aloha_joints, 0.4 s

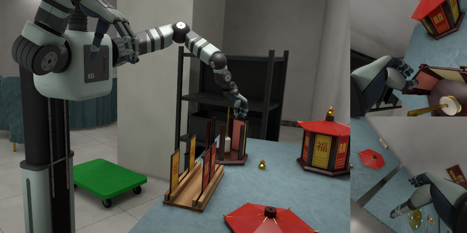R joints 157 -14 -68 113 -65 -22 -8, 428 -364 460, 0 0 -100, 100 0 0, 81, tips 13 -10 103, 18 89 104, 3 90 105, -11 90 102. L joints 121 43 28 86 51 13 2, 560 459 188, 3 0 -100, -61 -80 -2, 19, tips 13 -23 104, 18 -55 105, 4 -55 105, -11 -56 102. Torso joints 836. Base. Camera 783 -920 487, -35 91 -22, 93 37 4
[2.115, 0.758, 0.482, 1.493, 0.895, 0.233, 0.028, 0.24, 0.013, -0.023, 0.104, 0.018, -0.055, 0.105, 0.004, -0.055, 0.105, -0.011, -0.056, 0.102, 2.745, -0.246, -1.182, 1.967, -1.142, -0.377, -0.131, 1.00, 0.013, -0.010, 0.103, 0.018, 0.089, 0.104, 0.003, 0.090, 0.105, -0.011, 0.090, 0.102, 0.836, 0.000, 0.000, 0.000]

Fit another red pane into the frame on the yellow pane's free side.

[2.241, 0.669, 0.541, 1.718, 0.981, 0.248, 0.095, 0.24, 0.013, -0.024, 0.104, 0.018, -0.056, 0.105, 0.004, -0.055, 0.105, -0.010, -0.056, 0.102, 2.744, -0.244, -1.180, 1.965, -1.142, -0.376, -0.129, 1.00, 0.013, -0.010, 0.103, 0.018, 0.089, 0.104, 0.003, 0.090, 0.105, -0.011, 0.090, 0.102, 0.836, 0.000, 0.000, 0.000]
